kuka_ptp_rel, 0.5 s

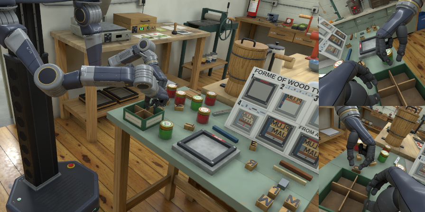R joints -3 65 -49 41 86 -76 -44, 546 104 105, -28 15 -95, 21 97 9, 15, tips 15 32 125, 24 62 126, 6 62 126, -10 40 66, -21 39 60. L joints 2 18 17 108 27 -92 -9, 490 199 104, 3 -36 -93, -99 8 -6, 16, tips 15 -31 125, 24 -62 125, 6 -62 125, -10 -40 66, -22 -39 59. Torso joints 618. Base. Camera 1062 -735 615, -44 77 -46, 84 53 10

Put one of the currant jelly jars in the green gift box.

R: PTP_REL {A1 11.29, A2 -1.91, A3 -4.01, A4 15.35, A5 -4.20, A6 -2.60, A7 3.28}
R: GRIP(57.6)
R: SET_thumb({thumb_x 0.0, thumb_y -14.9, thumb_z 0.0})
R: SET_index({index_x 0.0, index_y 15.0, index_z 0.0})
R: SET_middle({middle_x 0.0, middle_y 15.3, middle_z 0.0})
L: PTP_REL {A1 6.89, A2 13.69, A3 2.21, A4 -13.09, A5 -8.05, A6 -2.75, A7 -7.33}
L: GRIP(57.5)
L: SET_thumb({thumb_x 0.0, thumb_y 14.1, thumb_z 0.1})
L: SET_index({index_x 0.0, index_y -14.2, index_z 0.0})
L: SET_middle({middle_x 0.0, middle_y -14.3, middle_z 0.0})
